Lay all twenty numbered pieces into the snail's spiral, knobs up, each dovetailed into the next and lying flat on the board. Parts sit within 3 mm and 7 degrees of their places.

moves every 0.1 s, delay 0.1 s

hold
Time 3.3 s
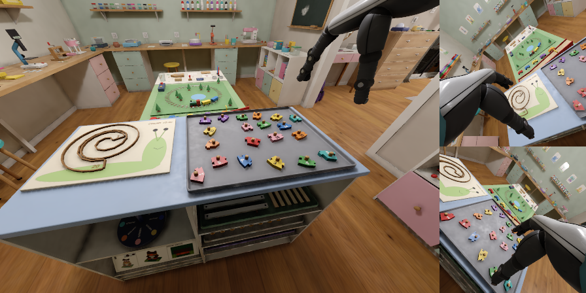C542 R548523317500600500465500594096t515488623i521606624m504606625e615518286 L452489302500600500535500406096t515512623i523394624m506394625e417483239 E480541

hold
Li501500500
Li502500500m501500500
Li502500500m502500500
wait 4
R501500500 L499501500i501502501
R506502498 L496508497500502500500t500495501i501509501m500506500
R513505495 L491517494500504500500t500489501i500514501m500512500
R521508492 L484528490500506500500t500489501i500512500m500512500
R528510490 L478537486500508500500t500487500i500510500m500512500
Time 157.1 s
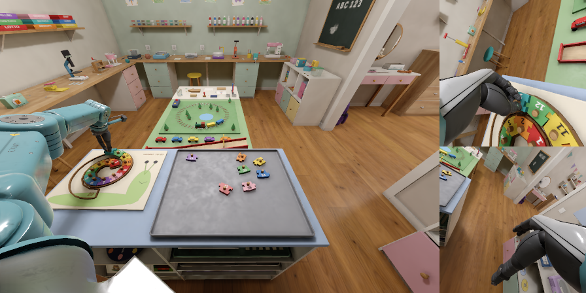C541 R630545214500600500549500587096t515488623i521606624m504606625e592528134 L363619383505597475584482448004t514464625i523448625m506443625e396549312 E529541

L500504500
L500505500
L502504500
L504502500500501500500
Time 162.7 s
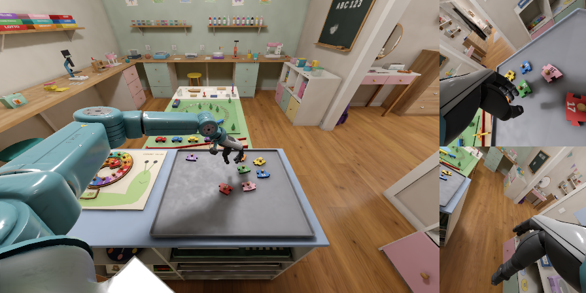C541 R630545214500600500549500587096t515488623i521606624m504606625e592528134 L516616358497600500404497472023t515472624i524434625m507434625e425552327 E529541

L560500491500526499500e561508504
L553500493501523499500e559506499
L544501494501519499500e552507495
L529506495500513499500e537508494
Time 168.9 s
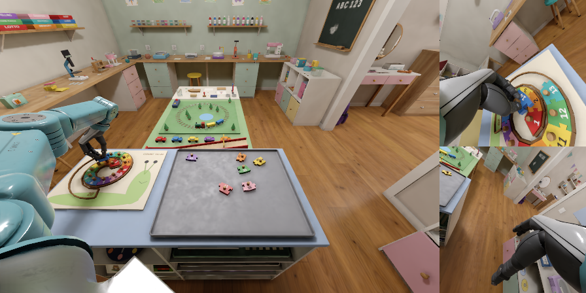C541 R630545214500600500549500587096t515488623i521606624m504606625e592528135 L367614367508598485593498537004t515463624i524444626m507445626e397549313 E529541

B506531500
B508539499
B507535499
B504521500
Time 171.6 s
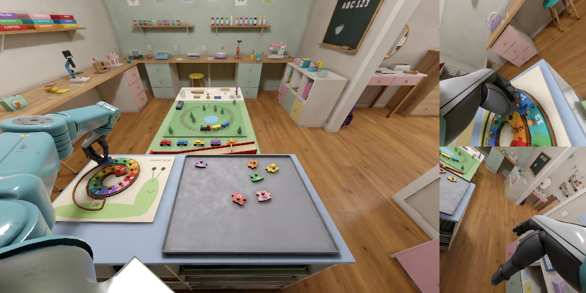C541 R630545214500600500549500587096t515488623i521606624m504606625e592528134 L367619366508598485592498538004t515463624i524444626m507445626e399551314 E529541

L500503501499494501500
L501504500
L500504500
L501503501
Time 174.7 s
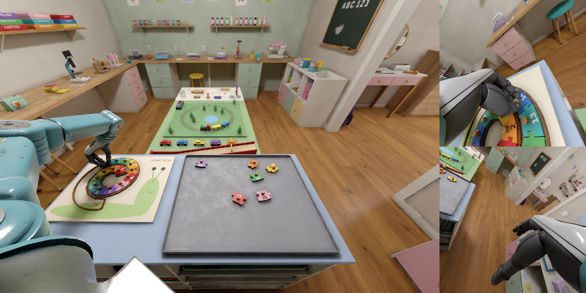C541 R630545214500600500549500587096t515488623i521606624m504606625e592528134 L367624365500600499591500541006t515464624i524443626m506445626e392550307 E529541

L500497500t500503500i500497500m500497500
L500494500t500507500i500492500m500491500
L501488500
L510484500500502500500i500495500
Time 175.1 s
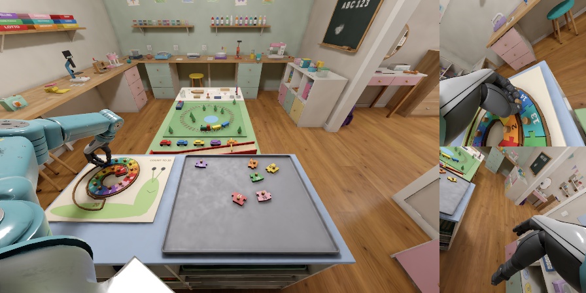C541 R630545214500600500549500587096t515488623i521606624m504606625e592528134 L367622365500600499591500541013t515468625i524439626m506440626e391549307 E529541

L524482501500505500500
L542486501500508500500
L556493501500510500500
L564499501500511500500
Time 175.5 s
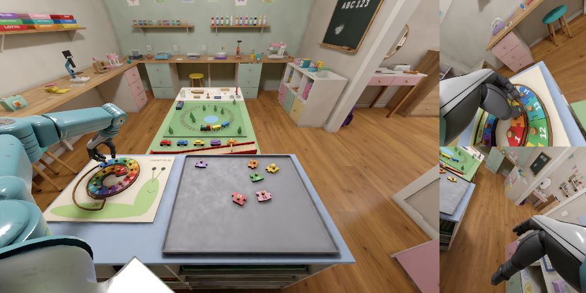C541 R630545214500600500549500587096t515488623i521606624m504606625e592528134 L380615365500600500594501533023t515472624i524434626m506434626e390547306 E529541

L567501502500512500500
L568501502499512499500e519503518
L569500502499512499500e523503520
L569500502500512500500e526503521
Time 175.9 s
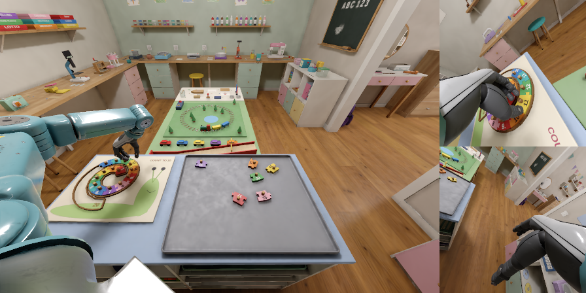C541 R630545214500600500549500587096t515488623i521606624m504606625e592528134 L404616366499600500598501518023t515472625i524434626m506434626e394549310 E529541

L568501501500513500500
L568500502499513499500
L568500502499512499500
L568500502500512500500
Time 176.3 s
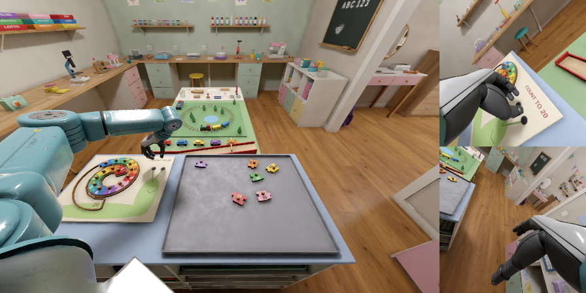C541 R629545214500600500549500587096t515488623i521606624m504606625e592528134 L436615367500600500600500498023t515472625i524434626m506434626e411551321 E529541

L568500501500512500500
L568500501500512499500e548504515
L568501502500512499500e551502512
L568500502500513500500e555497510
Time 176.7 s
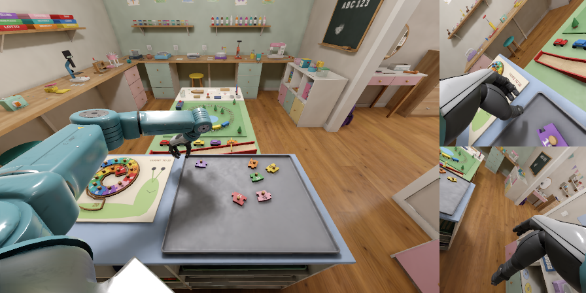C541 R629545214500600500549500587096t515488623i521606624m504606625e592528134 L461615367500600500599500483023t515472625i524434626m506434626e426554327 E529541

L568500502500513500500e557495507
L567500502500512499500e557496502
L566500501500512499500
L560499501501511500500
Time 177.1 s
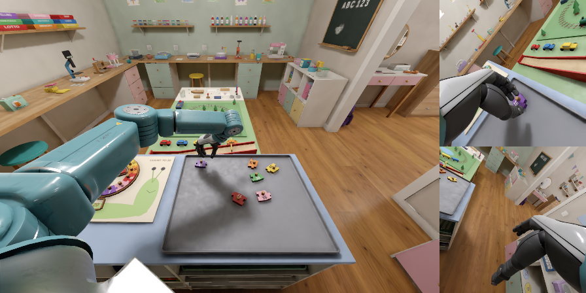C541 R629545214500600500549500587096t515488623i521606624m504606625e592528134 L493615368500600499593500464023t515472625i524434626m506434626e455552329 E529541

L551500501501510500500
L539501501501507499500
L528502501500505499500
L516502500500503499500
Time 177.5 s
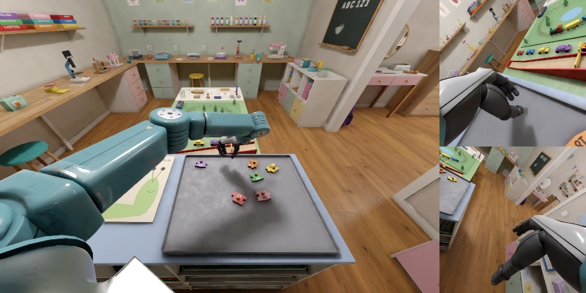C541 R629545214500600500549500587096t515488623i521606624m504606625e592528134 L512616369500600500588500452023t515472625i524434626m506434626e472553325 E529541

L507502500
hold
hold
hold
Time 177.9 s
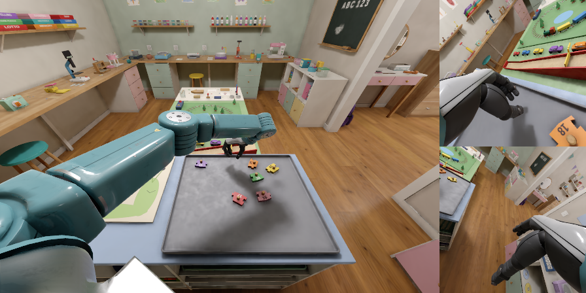C541 R629545214500600500549500587096t515488623i521606624m504606625e592528134 L515616369500600500587499451023t515472625i524434626m506434626e474554324 E529541

B498503500
B492513500
B485526500
B478538500
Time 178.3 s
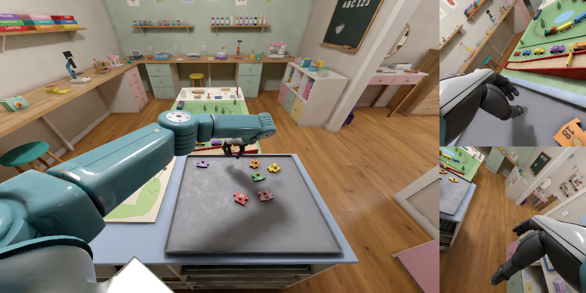C541 R629545214499600500549500587096t515488623i521606624m504606625e591528134 L515616369500600500587500451023t515472625i524434626m506434626e473554324 E529541

B474546501
B473549501
B474546500
B478539500
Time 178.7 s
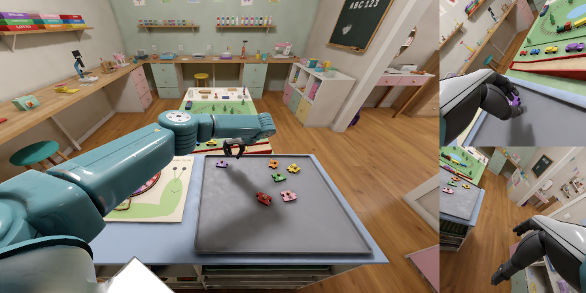C541 R630545214500600500549500587096t515488623i521606624m504606625e595528134 L515616369500600500587499451023t515472625i524434626m506434626e477554324 E529541

B484528500
L502500500 B492514500
hold
hold
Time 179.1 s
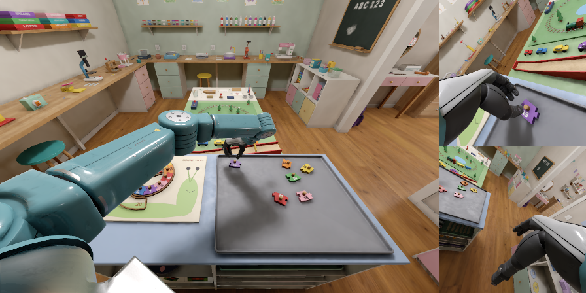C541 R630545214500600500549500587096t515488623i521606624m504606625e593528134 L515616369501600500587499451023t515472625i524434626m506434626e474554324 E529541

hold
hold
hold
hold
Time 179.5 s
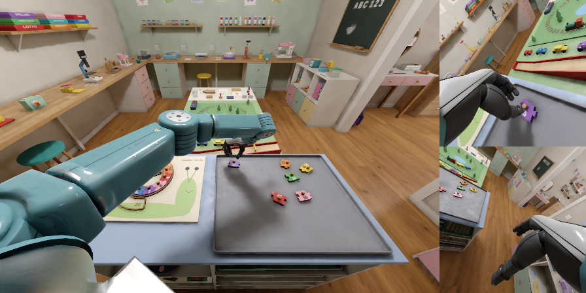C541 R630545214500600500549500587096t515488623i521606624m504606625e592528134 L515616369500600500587499451023t515472625i524434626m506434626e474554324 E529541

hold
hold
L502507499t501496500i500504500m500504500
L503513499500501500500t501494500i500506500m500506500
L502515499i500506500
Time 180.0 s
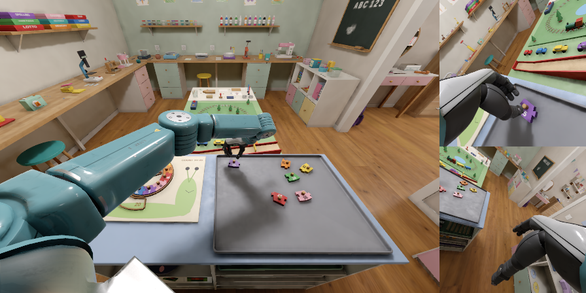C541 R630545214500600500549500587096t515488623i521606624m504606625e592528134 L516617369501600500587499451022t515472625i524435626m506435626e474554324 E529541

L501514499t500495500i500506500m500506500
L500513500t500495500i500506500m500506500
L500512500t500495500i500506500m500506500
L500507500t500495500i500507500m500506500
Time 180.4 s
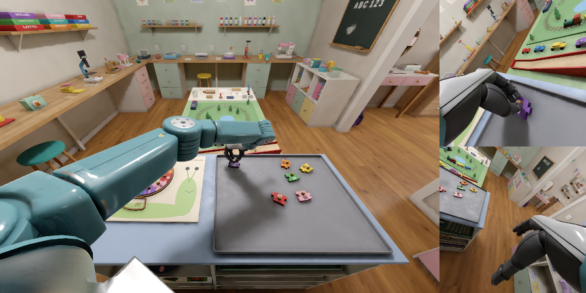C541 R629545214500600500549500587096t515488623i521606624m504606625e592528134 L516624368500600500587500450006t515464625i524443626m506444626e476558322 E529541

Lt500497499i499502499m500502499
Lt500493497i498503498m500502498
hold
hold
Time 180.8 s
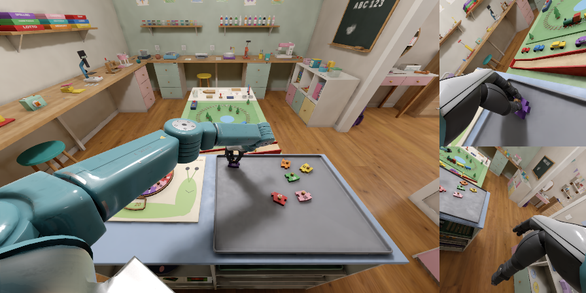C541 R629545214500600500549500587096t515488623i521606624m504606625e592528134 L516625368500600500587500450004t515464625i524445626m506445626e476558322 E529541

Lt501494498
hold
L500496500
L500487500
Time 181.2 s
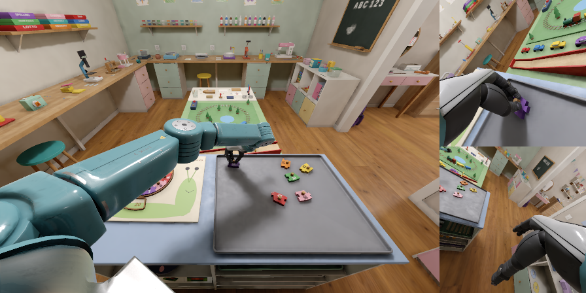C541 R629545214500600500549500587096t515488623i521606624m504606625e592528134 L516625368500600500587500450003t515463624i524444626m506445625e476559322 E529541

L493479500501503500500
L481475499502509500500
L465479498502515500500e442482519
L452487496501521499500
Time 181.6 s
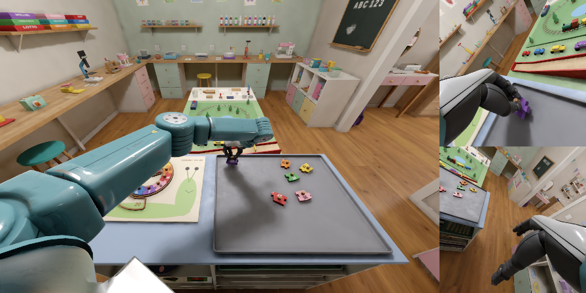C541 R629545214500600500549500587096t515488623i521606624m504606625e592528134 L511616368501600502582501443003t515463624i524444626m506445625e461553328 E529541

L442495494501526499500
L438499494501528499500
L437500493501529499500
L436500493500529499500
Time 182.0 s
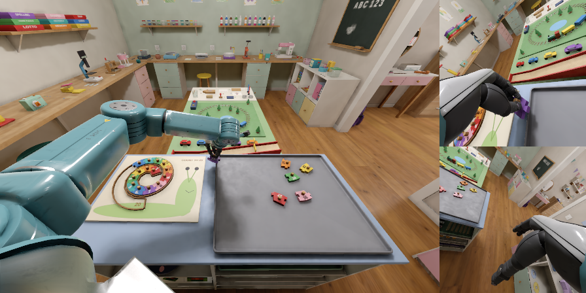C541 R630545214500600500549500587096t515488623i521606624m504606625e592528134 L491614366503600504560502420003t515463624i524444626m506445625e435549329 E529541

L436500493500529498500e415489463
L436500493500529498500
L436500494500529498500
L435500494500529498500
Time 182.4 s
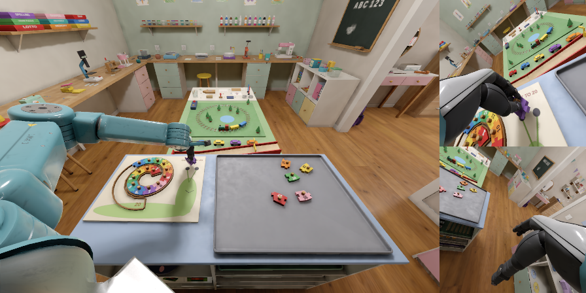C541 R629545214500600500549500587096t515488623i521606624m504606625e592528134 L461614363507600503516501401003t515463624i524444626m506445625e392545309 E529541

L438501494500528498500
L444501495500525498500
L449500496500523498500
L454499497500522498500
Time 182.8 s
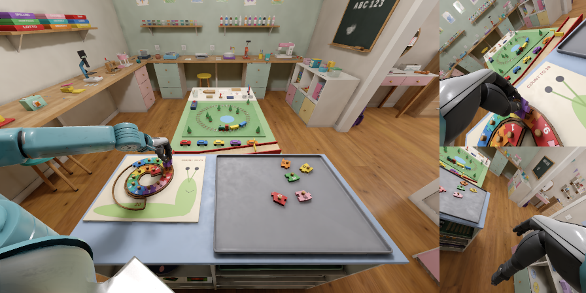C541 R629545214500600500549500587096t515488623i521606624m504606625e592528134 L437614361510600499479501402003t515463624i524444626m506445625e377543286 E529541

L457499498500520498500
L459499498500519499500
L458500497500519499500
L457500497499520498500
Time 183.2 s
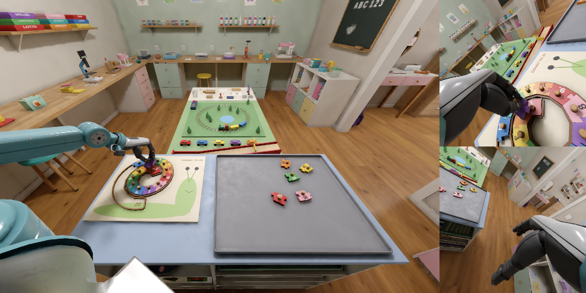C541 R629545214500600500549500587096t515488623i521606624m504606625e592528134 L419614359511599496452502412003t515463624i524444626m506445625e374541279 E529541

L457501496499521498500
L460503497499520498500
L466506497499518498500
L478509499499512498500
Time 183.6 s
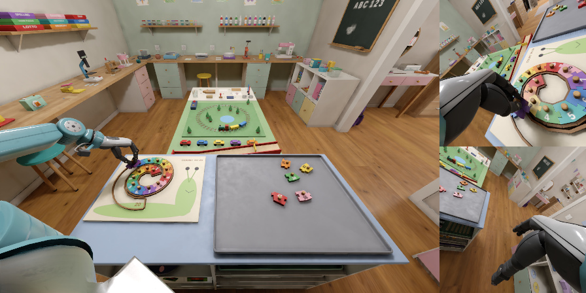C541 R629545214500600500549500587096t515488623i521606624m504606625e592528134 L401615358513599491430503429003t515463624i524444626m506445625e375545281 E529541

L488511500499506499500
L495508500
hold
hold
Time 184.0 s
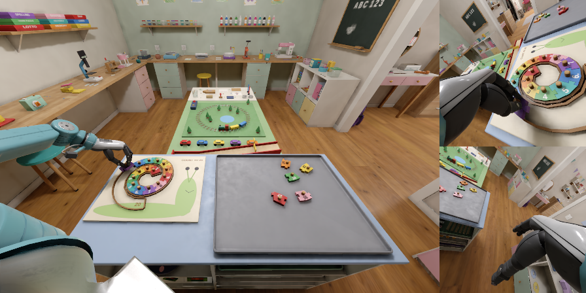C541 R629545214500600500549500587096t515488623i521606624m504606625e592528134 L396618357514598489424503435003t515463624i524444626m506445625e376545284 E529541

hold
hold
L501502500501501500500
L501504501501502499500
L501505502
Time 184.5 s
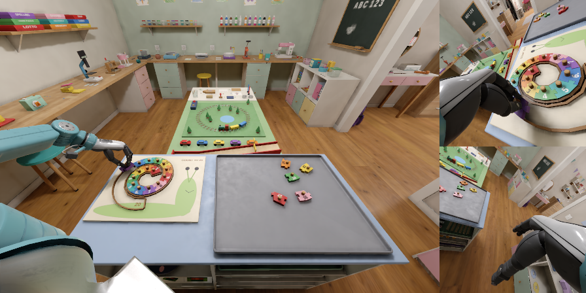C541 R629545214500600500549500587096t515488623i521606624m504606625e592528134 L397619357514599490424504435003t515463624i524444626m506445625e376546284 E529541

L500505501
L501503501
L501502502500501500500
L501501501500502500500
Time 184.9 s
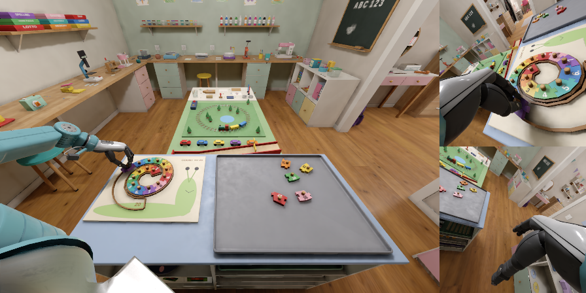C541 R629545214500600500549500587096t515488623i521606624m504606625e592528134 L397620358514598490423504436003t515463624i524444626m506445625e377546286 E529541

L501500499500502500500
L502500498
hold
L501501499
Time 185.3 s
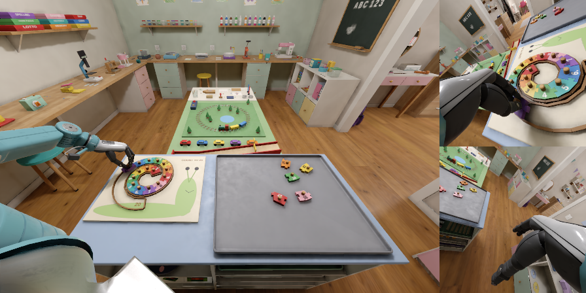C541 R629545214500600500549500587096t515488623i521606624m504606625e592528134 L398620358514598490422504438003t515463624i524444626m506445625e377546286 E529541

L500502499
L501503498503500502500
L501504498505500503500
L500502499505500503500
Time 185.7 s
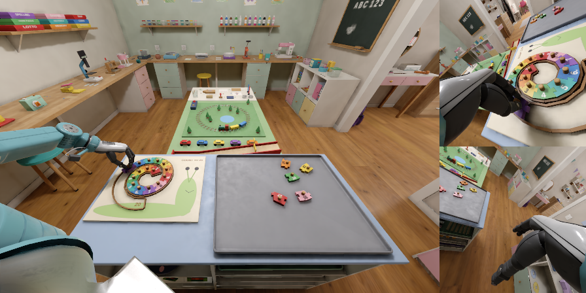C541 R629545214500600500549500587096t515488623i521606624m504606625e592528134 L398621357513599491422504438003t515463624i524444626m506445625e376546285 E529541

L499501500503500503500
L500501501502500504500
L501502500502500505500t499495499
L501503499503500505500
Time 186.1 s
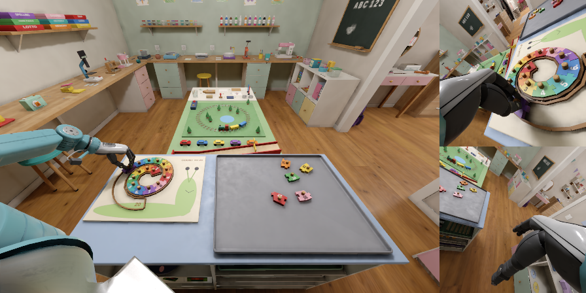C541 R629545214500600500549500587096t515488623i521606624m504606625e592528134 L398622357508600496422504438003t515463624i524444626m506445625e375546283 E529541

L501503499503500505500
L502504499502500504500
L502504500501500503500
L501503500
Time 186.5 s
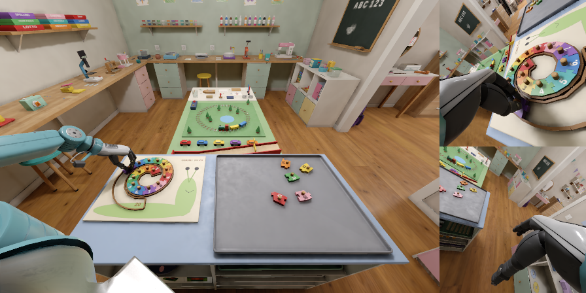C541 R629545214500600500549500587096t515488623i521606624m504606625e592528134 L398623357501600500421500438004t515463624i524444626m506445625e375545281 E529541

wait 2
Lt500497499i500502499m500501499
L500500500t500499500i500499500m500500501
Lt500501500m500499500
Lt500502500i500498500m500498500
L500498499t500503500i500498500m500497500
L500496499t500503500i500497500m500497500
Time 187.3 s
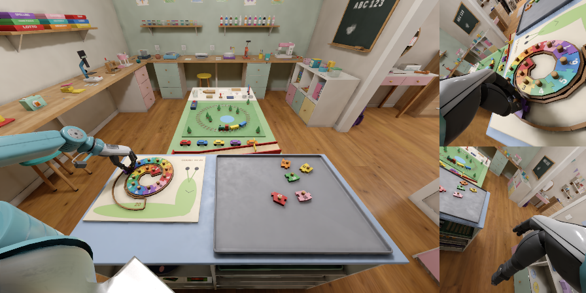C541 R629545214500600500549500587096t515488623i521606624m504606625e592528134 L398624357500600500421500438007t515465625i524442626m506443626e375545281 E529541

L501491500t500508500i500492500m500491500
L504486500t500506500
L515482498
L530482495500499500500m500498500
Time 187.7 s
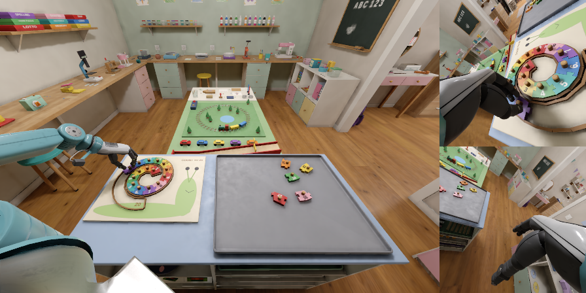C541 R629545214500600500549500587096t515488623i521606624m504606625e592528134 L400619357500600500421500438022t514472625i524435626m506435626e374544279 E529541

L546489492500498500500t501500500
L558496490500498500500e501497503
L564499489500498499500
L565499489500498499500
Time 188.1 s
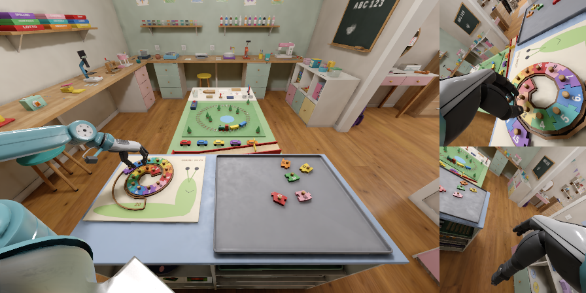C541 R629545214500600500549500587096t515488623i521606624m504606625e592528134 L419615354499600500423499436023t515472625i524434626m506434626e374541279 E529541

L565500488500498499500
L566500489500498500500
L566500489500497500500
L566500489
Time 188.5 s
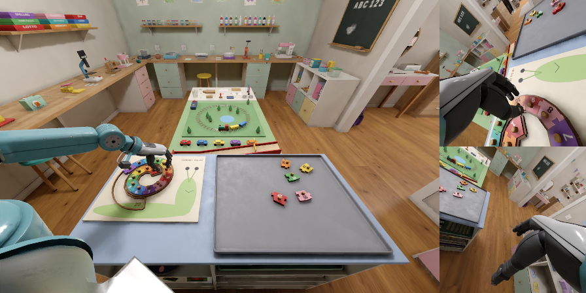C541 R629545214500600500549500587096t515488623i521606624m504606625e592528134 L443615349499600500424500435023t515472625i524434626m506434626e377541287 E529541

L565500489500497499500
L565500489e532510542
L565500489500497499500e538509543
L565499489e547510543
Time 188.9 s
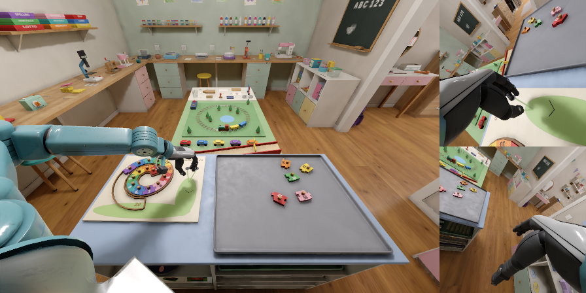C541 R629545214500600500549500587096t515488623i521606624m504606625e592528134 L471615345500600500427499432023t515472625i524434626m506434626e388546303 E529541

L565500489500498500500e551512540
L566500489500498500500e558511537
L566500489500497500500
L565499489
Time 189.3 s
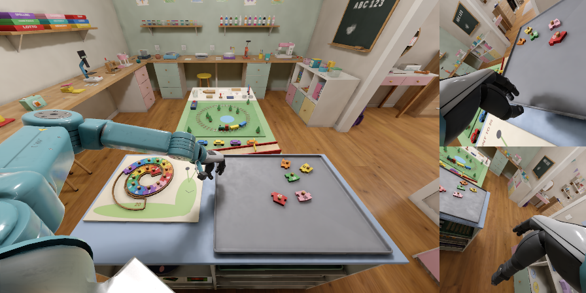C541 R629545214500600500549500587096t515488623i521606624m504606625e592528134 L498615340500600500429499430023t515472625i524434626m506434626e409551320 E529541

L565500488500498499500
L565500488500498499500e567509512
L565500489501498500500e568506506
L566499489501498500500e568505500
